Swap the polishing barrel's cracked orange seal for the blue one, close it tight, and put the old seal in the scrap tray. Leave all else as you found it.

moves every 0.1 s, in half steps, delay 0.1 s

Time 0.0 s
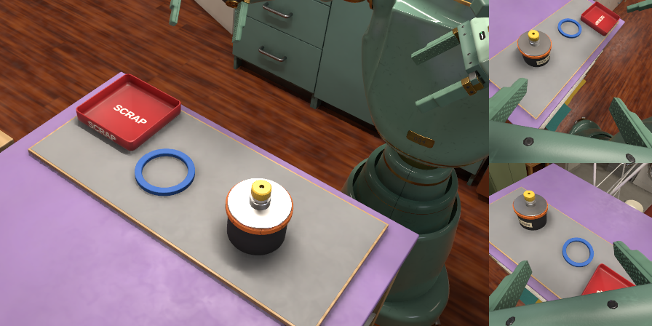C547 R490647474489559420407466488110e504673559 L575638434430570511514499599110e659635383

hold
B502498494
B507493479
L497500500 B512487462
B514482452
B515482450
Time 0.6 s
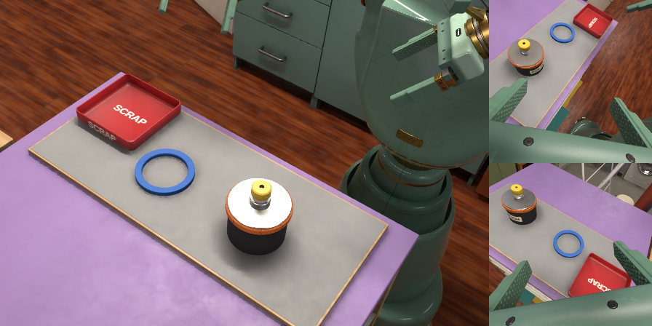C547 R482647484482559421406466496110e503673566 L563638437431570517522499598110e647635380

B513485458
R506496499 B508491474
hold
hold
hold
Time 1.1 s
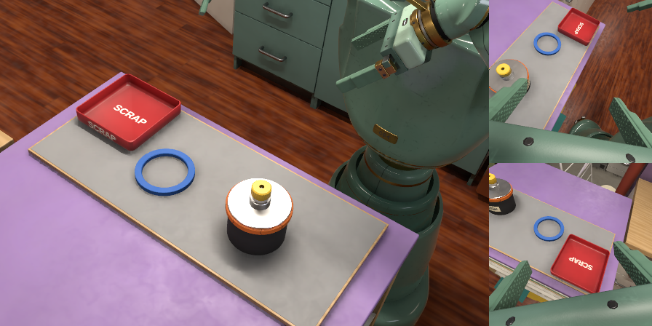C547 R473647498475559423406467506110e503673580 L549638443433570524532499595110e622635377

hold
hold
hold
hold
hold
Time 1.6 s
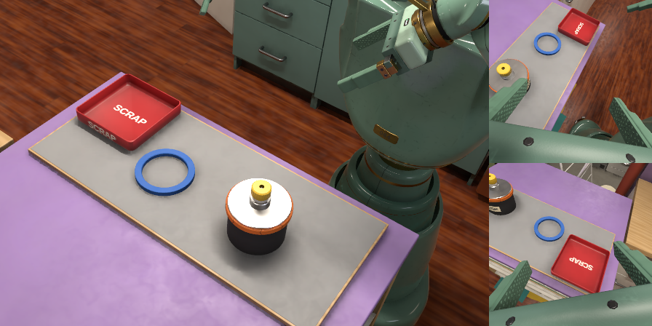C547 R473647498475559423406467505110e503673580 L549638443433570524532499595110e622635377

hold
R502512481497498498500 L489512489502496491460
R503528457492494494500 L477526475502490481460
R503542434490492490500 L466536466502486474460
R509550419489490489500 L461540462503484472485
R517552412487490490500 L462542461502482471500
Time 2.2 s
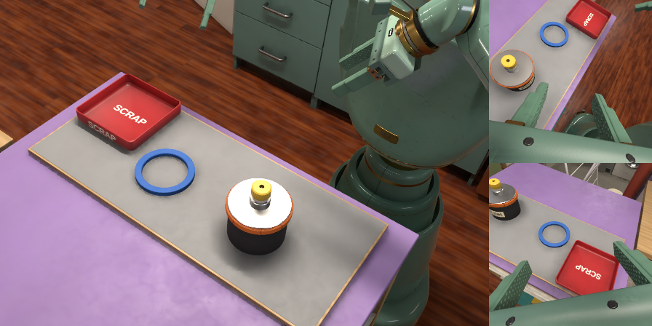C547 R473652489480557420404471503110e503676577 L544643438441578521525494597059e620634378

R524550410486490489500 L463540459502482471500
R532550411487490487500e500544450 L462540461500482470500
R541548413489490489500e506548446 L460540460499480472500
R547546415487490490500e511548446 L460540460499480472500
R555546418489490489500e518550446 L463540459498480473500
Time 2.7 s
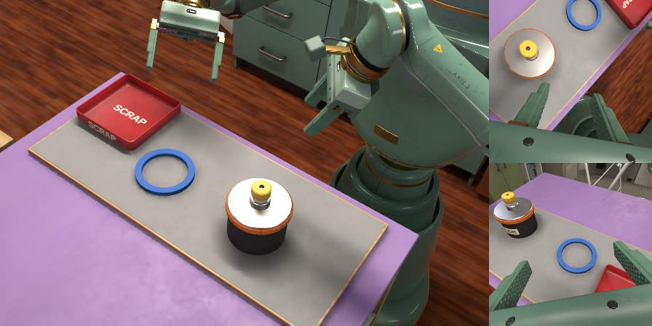C547 R480667464494549413402482497110e502686565 L533655427463592513505488599055e611631382

R561544423489490489500e526550447 L462540461495480474500
R567544428489490489500e533550450 L462540461493480472500
R573546435489490489500e542550454 L462538461493478472500
R576544437489490489500e548548456 L462536461494478475500
R574546436489490489500e551542456 L467532467493482480500
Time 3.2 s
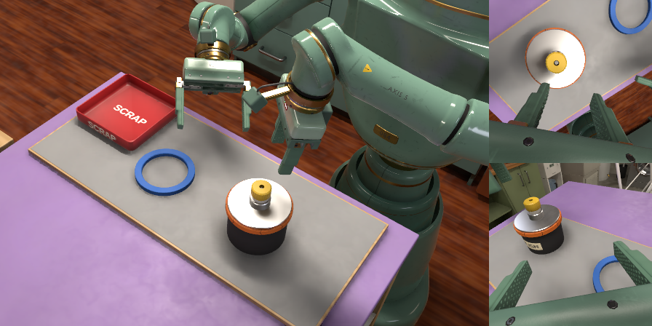C547 R497680443507540409401492489110e510699551 L522667415488599505483493598055e597628391

R569546437490490490500e551536456 L475526473492486484500
R552538449492490491500e541528463 L485514486496492492500
R535526464495492494500 L497502498498498499500
R519514482498496496500
hold
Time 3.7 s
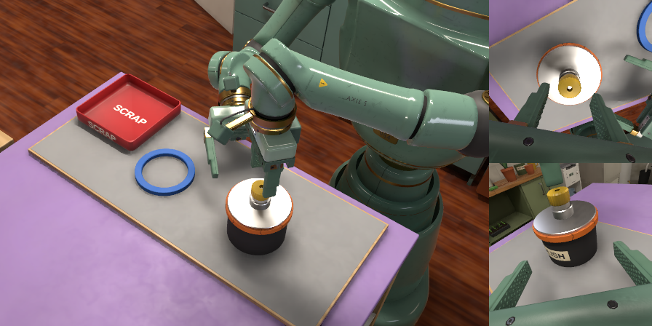C547 R512690428519531407402499480110e521708540 L517673410500600500472500596055e588628399

R502500501
hold
R501498496 L500500500500502500491
R500496480 L501500498500516500500
R502496464 L500500497500534500500
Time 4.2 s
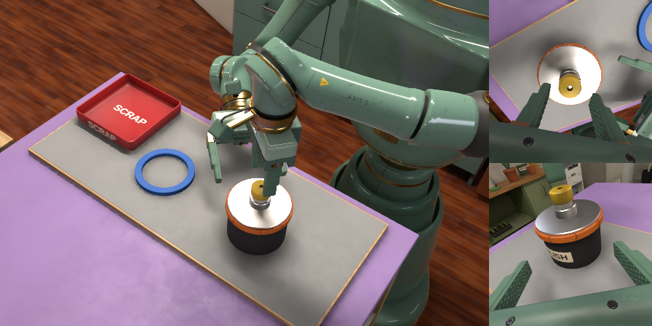C547 R513691427519531407402500480110e521708539 L517672409500600500472500596046e588628399

R506502456 L500502497500554500500
R506508456 L501502498500568500500
R509512459 L502502501499572502500
R510514460 L502506501499570502500
R509512459 L500518500500558500500
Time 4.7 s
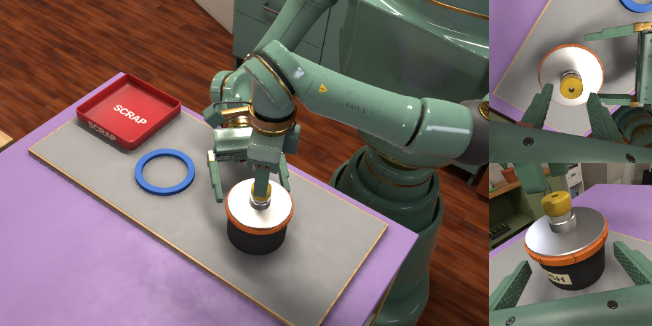C547 R514692416520531407402500479110e521709529 L516673409500600500525500597046e588633399

R510512460 L500528500500544500500
R507510468 L502528501500538500500
R507506478 L503522500500536500500
R503502490 L502512501499522502500
hold
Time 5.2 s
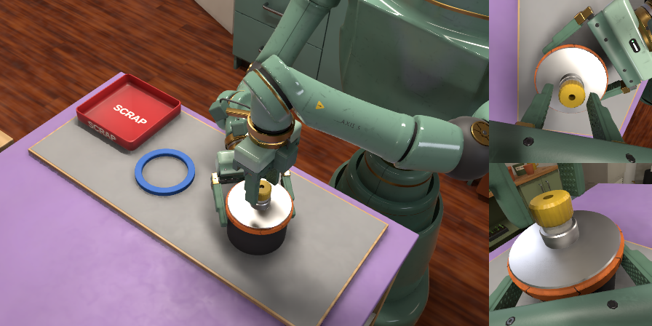C547 R516696406519531407402500480110e523709521 L517679409500600500565500576046e587640399

hold
hold
R502500501500500500460
R502500501500500500460
R502498501500500500490
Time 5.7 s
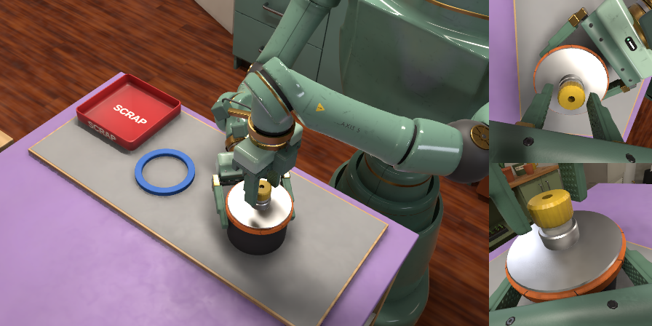C547 R516696405519531407402500480103e523709520 L517680409500600500567500574046e587641399

R502498501500500500490
R500498500500500500490
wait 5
L499498502500500500495
L498498503500500500460
L498498503500500500460
R502500501 L499500502500500500490
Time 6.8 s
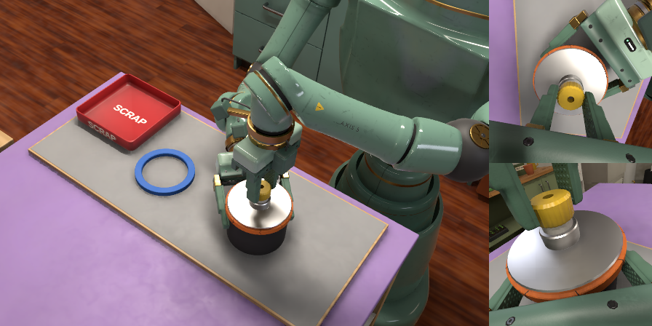C547 R516696405520531407402501480104e523709520 L516680409500600500567500574033e587641400

L499500502500500500490
L499500502500492500490
L499500502500454500500
L499498502500414500500
L499498502500396500500
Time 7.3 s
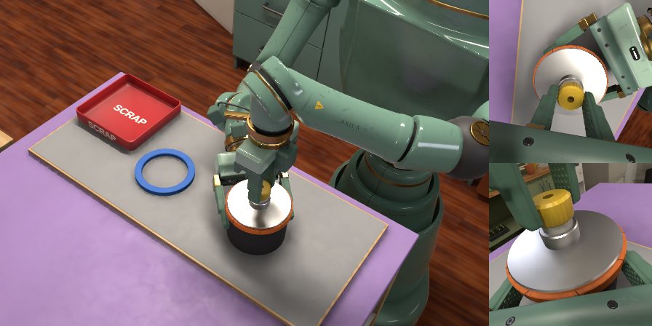C547 R516696405520531407402501479104e523709520 L516680409500600500548500588033e587640400

R502500501499502502500 L499498502500392500500
L499498502501392498500
L499498502503392500500e504468498
R502500501 L499498502502392501500
L499498502500392500500
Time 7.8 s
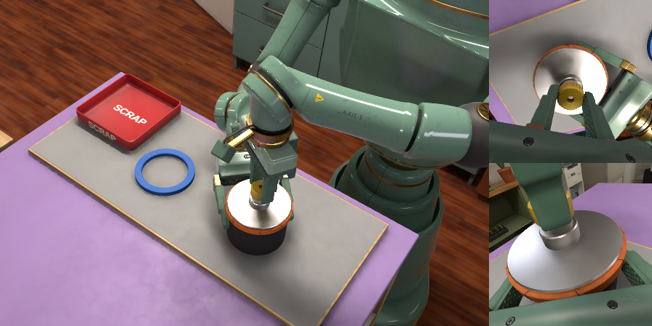C547 R516696405519531407402501480104e523709520 L516680409500600500450500587033e588632399

L497498500501392498500
L497498500502394501500
L499498502502394501500e502466504
L499498502500392500500
L499498502500392500500
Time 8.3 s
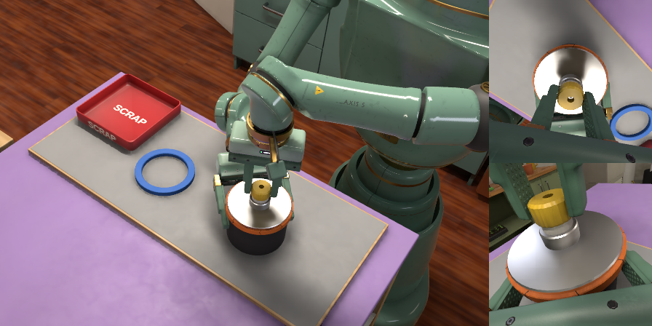C547 R516696405519531407402500480104e523709520 L516680409500600500400500503033e589625399

L499498502500394500500
L499496502501394498500
L500496503503394500500e499470512
L500496503503394500500
L500496503501394498500e497490508
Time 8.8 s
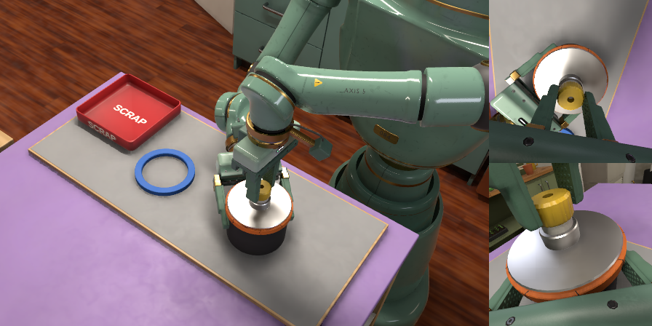C547 R516696405519531407402500480104e523709520 L516680409500600499446499416033e589617402

L500496503501394498500e496502502
L500496503503394500500e499498502
L500496503503394500500e498496503
L501496506503394500500e500500500
L501496506503394500500e500506497
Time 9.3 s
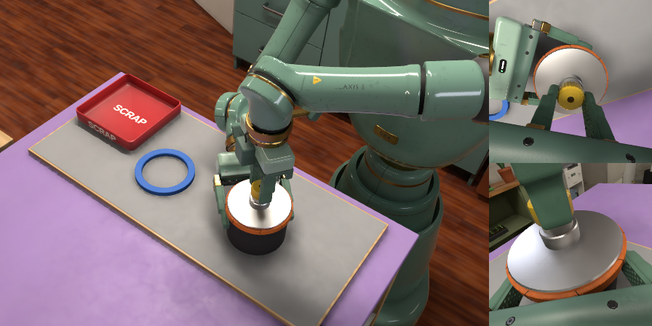C547 R516696405519531407402500480104e523709520 L516680409500600499544499410033e588615403

L499498504503394500500e500504500
L499498504504396501500e504500498
L499498504503396502500e502498497
L499496504502394501500e504504495
L498496506502402501500
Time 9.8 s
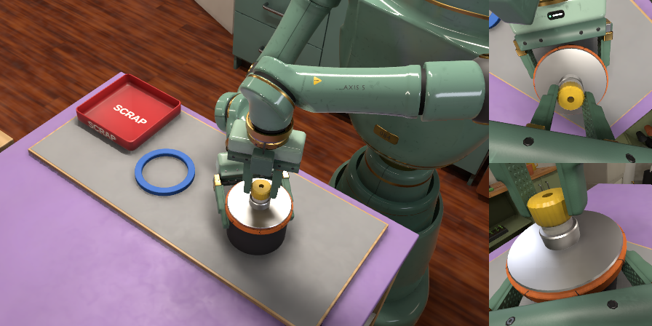C547 R516696405519531407402500480104e523709521 L516680409501600499600499490033e588615403

L499498504502440501500
L499498504502480501500
hold
L498498506502500501500
hold
L502498501500500500500
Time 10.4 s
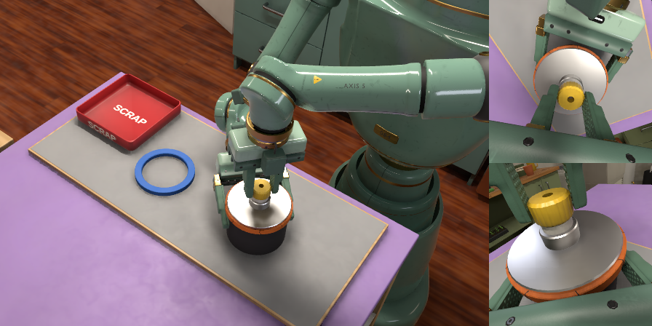C547 R516696405519530407402500480104e523709521 L516679409500600499596500528033e588615403

hold
hold
hold
L502498501500500500500
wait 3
L500498503500500500514
L499498504500504500509
L499498504500514500500
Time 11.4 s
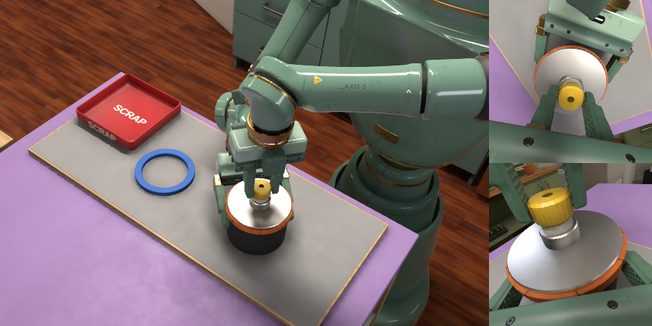C547 R516696405519531407402500480104e523709521 L517680409500600499596500528041e589614403

L499498502502550501500
L500498500500588500500
L501500498499604502500
L500500500499606502500
L502500501500606500500
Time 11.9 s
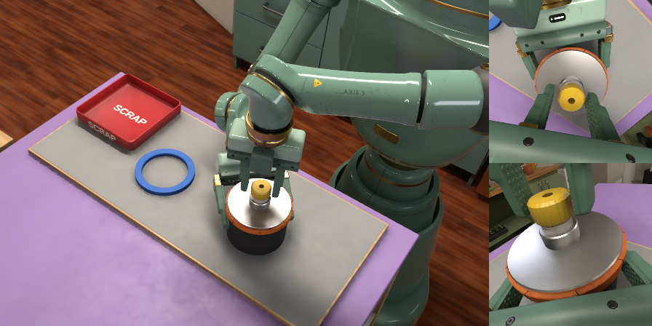C547 R516696405519531407402500480104e523709521 L516679409500600500595500470042e589619401

L502500501500606500500
L501500498499606502500
L501500498499606502500
L502498501497608500500
L502500501497608500500
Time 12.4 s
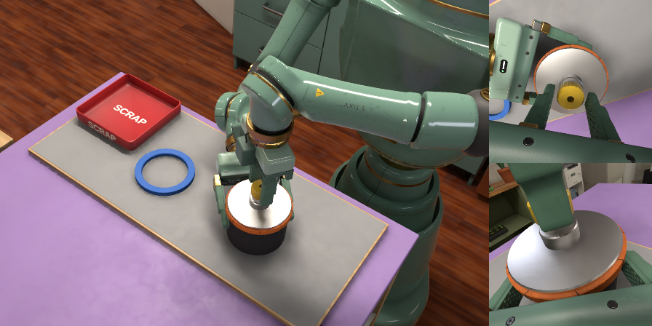C547 R516696405519531407402500480104e523709521 L516679409500600500523501403042e589628399

L502500501500606500500
L500500500500606500500
L500500500499606502500
L503500500499606502500
L503500500499606502500
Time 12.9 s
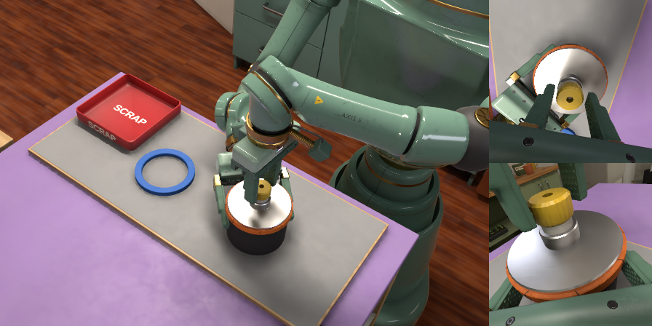C547 R516696405519531407402500480104e523709521 L516679409500600500428500431042e588635399

L500500500497606500500
L500500500497608500500
L502500501500608500500
L502498501500606500500
L500500500499606502500
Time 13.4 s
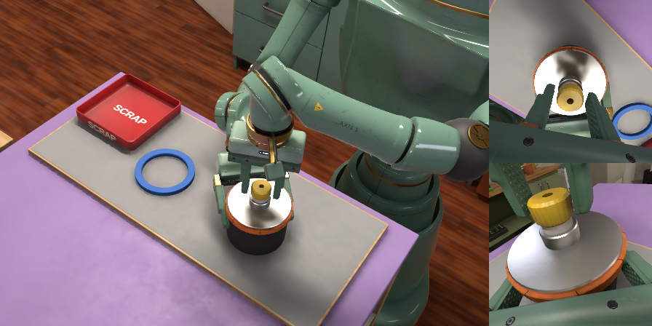C547 R516696405519531407402500480104e523709521 L516679409500600500404500527042e587642400

L500500500499606502500
L502500501499606502500e496510505
L502500501500606500500e500500500
L501498498500606500500
L500498500499608502500e499502502
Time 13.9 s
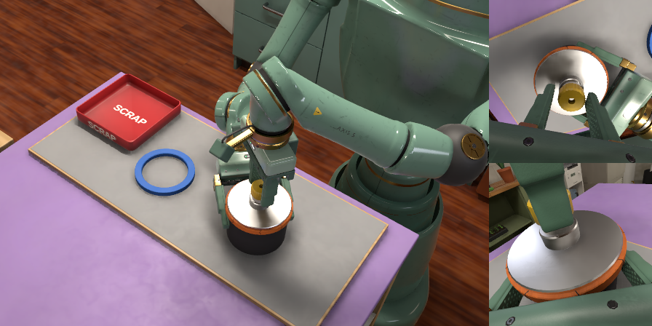C547 R516696405519531407402500480104e523709521 L516679409500600500473500596042e586646402

L502500501499600502483
L503498500500562500500
L501500496498516499500
L501500496500460500500
L500500497500412500500
